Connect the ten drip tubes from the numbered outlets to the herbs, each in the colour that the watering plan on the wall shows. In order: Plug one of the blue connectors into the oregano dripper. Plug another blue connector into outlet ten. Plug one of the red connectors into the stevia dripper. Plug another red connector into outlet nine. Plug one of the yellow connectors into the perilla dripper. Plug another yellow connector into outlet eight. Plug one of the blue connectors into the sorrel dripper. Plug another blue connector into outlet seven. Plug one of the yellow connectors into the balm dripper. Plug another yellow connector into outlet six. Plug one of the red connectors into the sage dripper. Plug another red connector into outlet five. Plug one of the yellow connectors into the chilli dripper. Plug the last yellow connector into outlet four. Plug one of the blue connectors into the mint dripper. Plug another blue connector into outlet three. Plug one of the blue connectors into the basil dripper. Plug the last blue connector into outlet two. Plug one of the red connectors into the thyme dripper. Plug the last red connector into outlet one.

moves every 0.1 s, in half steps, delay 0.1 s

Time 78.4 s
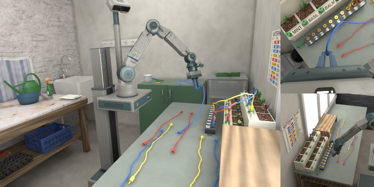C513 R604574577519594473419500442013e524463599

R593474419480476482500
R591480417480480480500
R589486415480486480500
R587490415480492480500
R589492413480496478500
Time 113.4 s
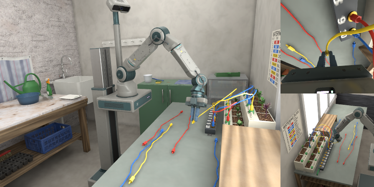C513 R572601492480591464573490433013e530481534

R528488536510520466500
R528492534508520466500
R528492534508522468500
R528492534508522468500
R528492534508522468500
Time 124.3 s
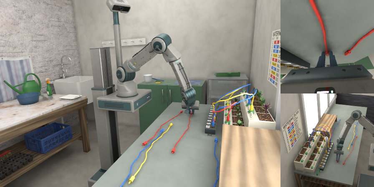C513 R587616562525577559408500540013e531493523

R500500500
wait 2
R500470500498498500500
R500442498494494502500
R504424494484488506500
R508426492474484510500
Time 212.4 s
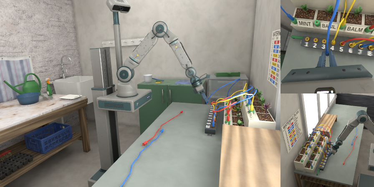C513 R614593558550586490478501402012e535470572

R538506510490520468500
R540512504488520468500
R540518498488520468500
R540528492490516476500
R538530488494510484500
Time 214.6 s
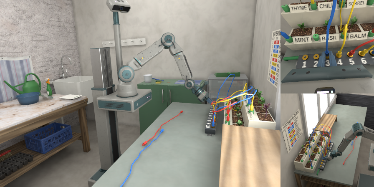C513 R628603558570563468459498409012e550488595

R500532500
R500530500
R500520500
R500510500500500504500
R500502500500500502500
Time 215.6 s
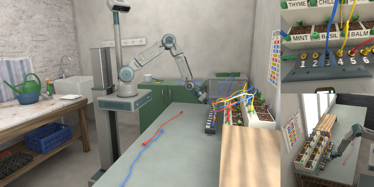C513 R628606558570564468459498409012e551490594

R498500500500500498513
hold
hold
hold
R496496502
R476480508
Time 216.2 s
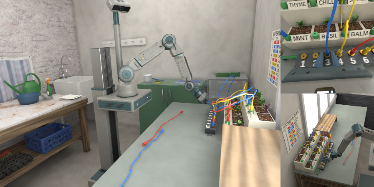C513 R628605558571563468459499409024e551490594

R450460512500502502500
R426454503506508510500
R414462485514514518500
R418476467520520522500
R428490457522522522500
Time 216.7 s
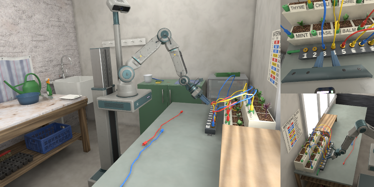C513 R614597559565569467455500411024e542477594

R436498453526522520500
R438502449528522520500
R437502447530522516500
R440502451532522514500
R440502451532522512500
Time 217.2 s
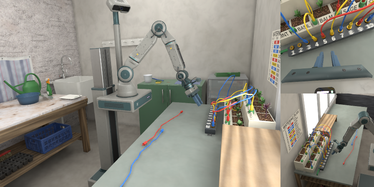C513 R597596546546585475438511423024e533468577

R442500451532524510500
R444502453530524508500
R444502453530526508500
R442502453530526510500
R442502453528526510500
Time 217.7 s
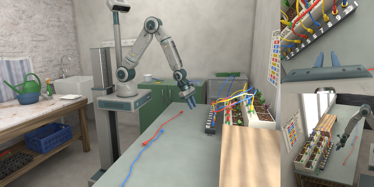C513 R581597534535593491421524443024e521464551

R444502453528526510500
R444504453526528510500
R444504453526528512500
R444502455526528514500
R444502455526528514500
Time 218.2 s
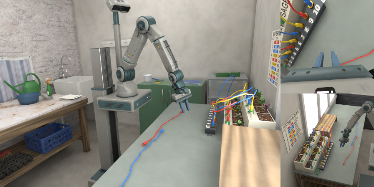C513 R566597521527596507408528471024e510465536

R444502455526526514500
R444504455526526516500
R444504455526526516500
R444504455526524516500
R442502453528524514500
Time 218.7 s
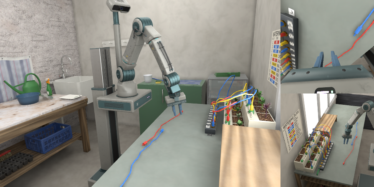C513 R551598510518595525402519500024e505468527

R442502453530524512500
R440504453532524510500
R440504453532522508500
R440506453530522506500
R438520453530522502500
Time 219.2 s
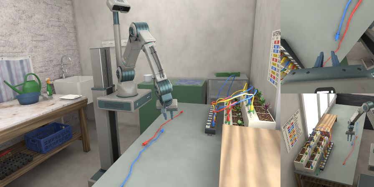C513 R536599497517587546403506524024e500477515

R442534457528522500500
R460548472518516498500
R484548492508508498500
R498532504
R502512502
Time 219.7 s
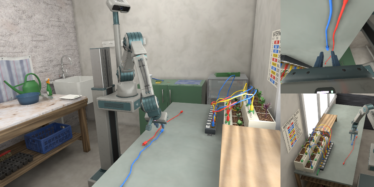C513 R524608489525577559408500539024e493490502

hold
hold
R500500500
R502502504
R508506518
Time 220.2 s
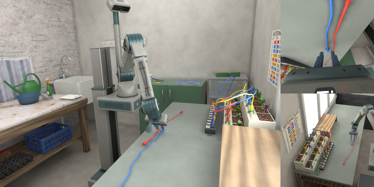C513 R524609489525577559408500539024e493491501

R516510532
R516518532
R510526524
R504526512
R502520504
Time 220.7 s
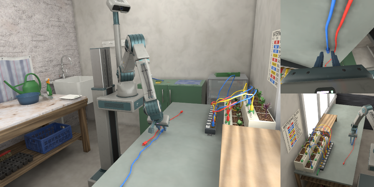C513 R527614495525577559408500539024e495492501

hold
R500504500
hold
R500500500500500500476
hold
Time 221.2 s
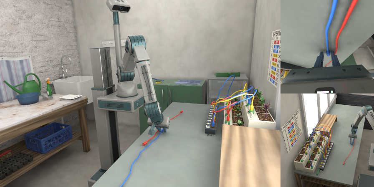C513 R527616496525577559408500539022e495494500

hold
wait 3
R500470500
R502438504498498502500
R508414520492494504500
R518414540486488506500
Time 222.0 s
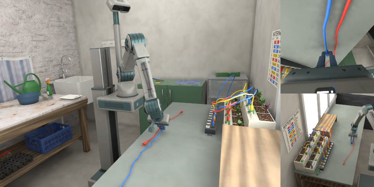C513 R527610496525577559408500539013e495489503

R531432562480484506500
R541458580476480508500
R545480592476478508500
R547490594474478506500
R547494594474480504500
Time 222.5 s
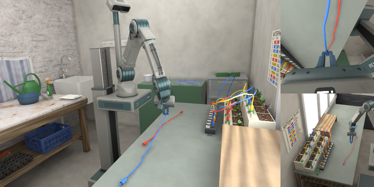C513 R536595512512588547403500525013e502469524

R545494594472480504500
R545496594472478504500
R547496594472478502500
R547496594472478500500
R547494594472480500500
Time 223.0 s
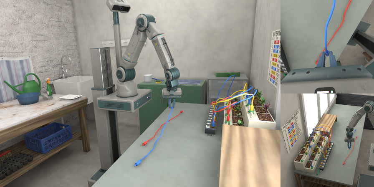C513 R548594537502597525400500507013e511460547

R547494594474480500500
R547496594474478498500
R549496594472478496500
R553494592472478494500
R563490585472478494500e517508602
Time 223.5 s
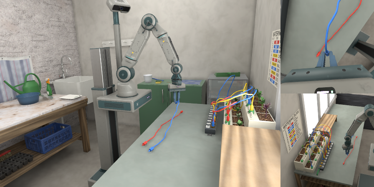C513 R561593561500600500401500488013e518458573

R573486575472478494500
R589482559472478492500
R600478543472478490500
R608474527472478488500
R612472519472478488500
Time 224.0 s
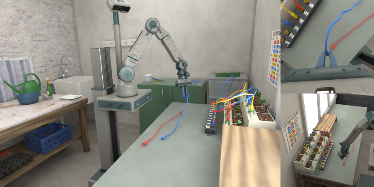C513 R582589579508597476405500468013e523462597

R614472517472476486500
R614474513472476486500
R614476507472476484500
R616478495474476482500
R612484475474476480500
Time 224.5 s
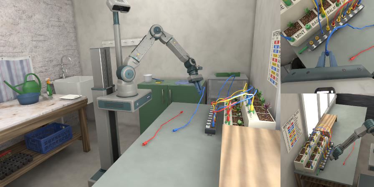C513 R611582583525586456414500450013e531472611

R606492455476476480500
R597504437476476480500
R589516425478476480500
R577532423482482484500
R565546431488486488500
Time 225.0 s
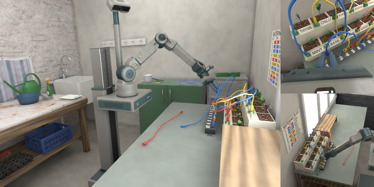C513 R638581572549569447426500433013e541487619

R548550448
R528544464
R512526480500500498500
hold
hold
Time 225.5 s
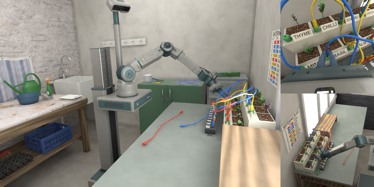C513 R649591560556563446431500428013e550502619

hold
hold
hold
R500504500500500498500
R500506502498500496500
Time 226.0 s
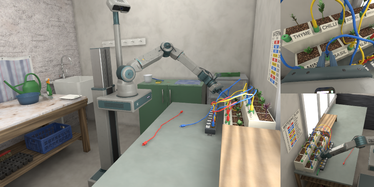C513 R649591560556563446431500428013e550502619

R500510504498500496500
R500512502
R500520498
R500524498502500500500
R500530498502500504500
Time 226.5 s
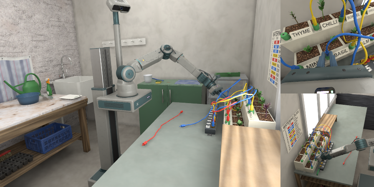C513 R649594561558561446431501428013e550507623

R500532498
R500530500504500504500
hold
R498512500502500504500
R498504500500500502500
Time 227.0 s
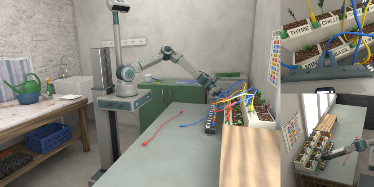C513 R649596561558561446431502428013e551509623

R498500500
R498498498500500500500
hold
hold
hold
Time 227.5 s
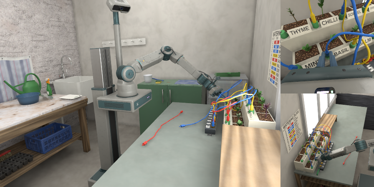C513 R649596561558561446431502428013e550509624

R498500500500500500511
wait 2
R500500500
R498498502
R484476514
R468454532500500502500
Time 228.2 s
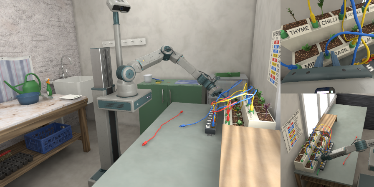C513 R649596561558561446431501428024e550509624

R448442550504496510500e456406492
R437446563510492518500
R435456565514488526500
R433472563514486532500
R426480547510486536500
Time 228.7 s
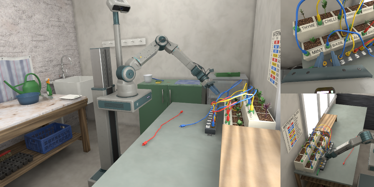C513 R636584574553570452435498424024e540486620

R418484525508488538500
R420490489506488538500
R430496457504486538500
R437500437502484538500
R443500431502484536500
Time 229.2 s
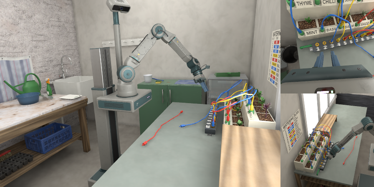C513 R617580576533587463447484417024e533470599

R445502427502482536500
R447502426502482536500
R447500426504480534500
R447500428506480532500
R447502426506478532500
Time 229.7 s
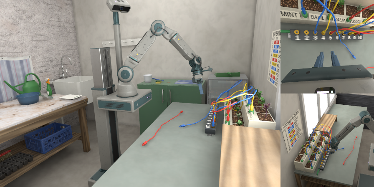C513 R602581558510594468468473409024e531466580

R449502428508478532500
R449502430510478532500
R449502430510480532500
R447502430512480532500
R449500428514480532500
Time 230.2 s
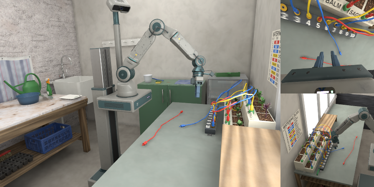C513 R589581539488596476494475403024e530467565

R447500428514482532500
R447504430512484532500
R449514432510484534500
R451528434510484534500
R457550444508484536500
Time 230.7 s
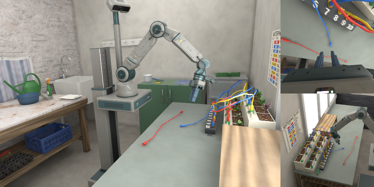C513 R575582521464592484516489402024e532472552

R466570458504484534500
R480588478500484532500
R488594492498486526500
R492582498498492518500e544572490
R494562498
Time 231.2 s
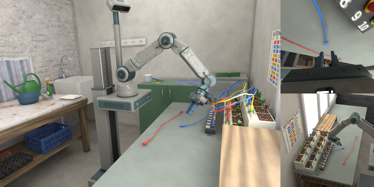C513 R567601512441579481531500405024e545491545

R498532498
R500512500
hold
R500500500500498500500
hold
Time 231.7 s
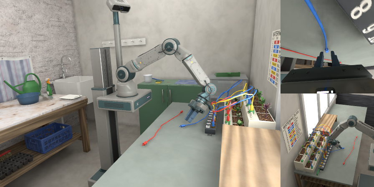C513 R567610512439577480532500405024e548498543

R496500500
R480502496
R464508490500502500500
R464518490
R472526492
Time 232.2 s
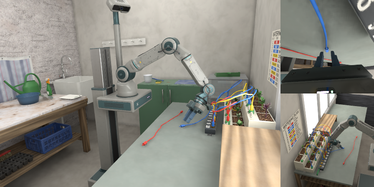C513 R563610511439577479532500405024e547496543

R486526496
R496520498
R500510500
hold
hold
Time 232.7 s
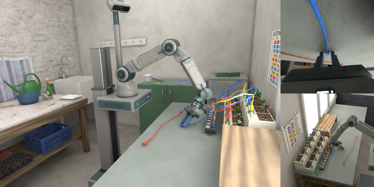C513 R559616510439577480532500405024e548499541

R500500500500500500476
hold
hold
hold
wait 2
R502470502500500498500
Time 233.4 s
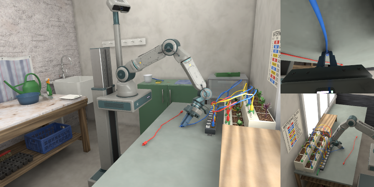C513 R559616510439577480532500405013e548499541

R506442506502502492500
R520432520506508482500
R532442534510512474500
R546458544510512468500
R550472548510512466500
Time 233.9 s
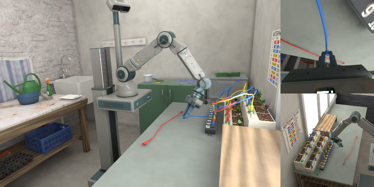C513 R564603515450585486527500404013e541487543

R550484552510514466500
R552488552508514464500
R552490552508512464500
R552490552506512464500
R552492550506514464500
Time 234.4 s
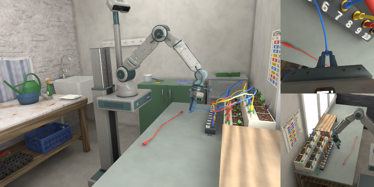C513 R578599528478597496516500401013e534477545

R552492552506512464500
R552490552504512464500
R552490552504512464500
R552490552504514464500
R550492552502512464500
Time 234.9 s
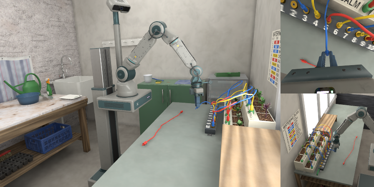C513 R592596541510600500504500400013e529471549

R550492552500512464500
R550490552500512464500
R550492552500514464500
R552492550498514464500
R552492552496512464500
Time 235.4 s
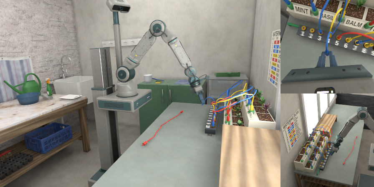C513 R605594554541591497492500400013e531468559

R552492552496512464500
R552498548496514464500
R556502541494514464500
R564514533492512466500
R568526523492510468500
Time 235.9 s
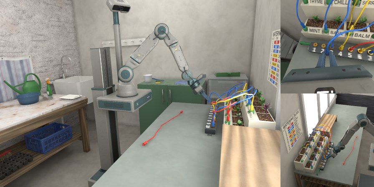C513 R620593567566574487480500402013e538472583

R562536507496508478500
R548536496498504490500
R526522494
hold
hold
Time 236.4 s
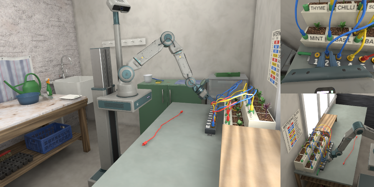C513 R632600568575564482476500403013e548485593

hold
hold
hold
hold
R502504500
R504508498
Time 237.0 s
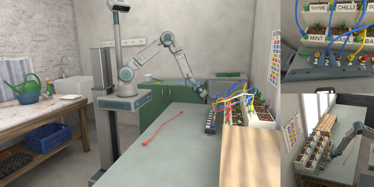C513 R632600568574564482476500403013e548485592

R504512498
R502516500
R500520500
R500524500
R500530500500500504500
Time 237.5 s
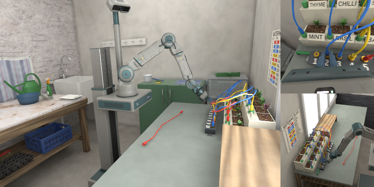C513 R632604568575564482476500403013e550488592

R500532500
R500530500
hold
R500512500502500504500
R498504500
